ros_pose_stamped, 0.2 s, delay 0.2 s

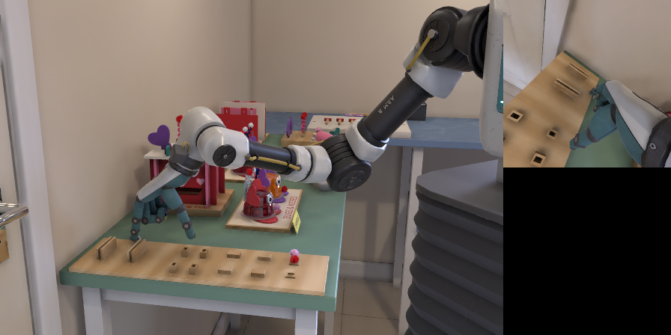R 470 -458 29, -5 13 -99, 77 -63 -12, 72, tips 15 -12 123, 15 105 124, 7 44 74, -10 40 66, -22 39 59. Base. Camera 784 486 434, -46 -85 -27, -88 48 0
pose: {position: {x: 0.4703, y: -0.4583, z: 0.0288}, orientation: {x: -0.902, y: -0.426, z: -0.004, w: 0.068}}
gripper: {position: 0.0718}
thumb: {thumb_x: 0.0153, thumb_y: -0.0122, thumb_z: 0.1227}
index: {index_x: 0.0149, index_y: 0.1054, index_z: 0.1238}
middle: {middle_x: 0.0067, middle_y: 0.0438, middle_z: 0.0739}
ring: {ring_x: -0.0099, ring_y: 0.0404, ring_z: 0.0664}
little: {little_x: -0.0217, little_y: 0.0388, little_z: 0.0593}
base: {forward: 0.0000, left: 0.0000, turn_left: 0.000}

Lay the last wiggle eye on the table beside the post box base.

pose: {position: {x: 0.4621, y: -0.4684, z: 0.0306}, orientation: {x: -0.902, y: -0.426, z: -0.004, w: 0.067}}
gripper: {position: 0.0714}
thumb: {thumb_x: 0.0155, thumb_y: -0.0121, thumb_z: 0.1231}
index: {index_x: 0.0150, index_y: 0.1053, index_z: 0.1238}
middle: {middle_x: 0.0066, middle_y: 0.0437, middle_z: 0.0735}
ring: {ring_x: -0.0099, ring_y: 0.0404, ring_z: 0.0666}
little: {little_x: -0.0215, little_y: 0.0388, little_z: 0.0593}
base: {forward: 0.0000, left: -0.0002, turn_left: 0.000}
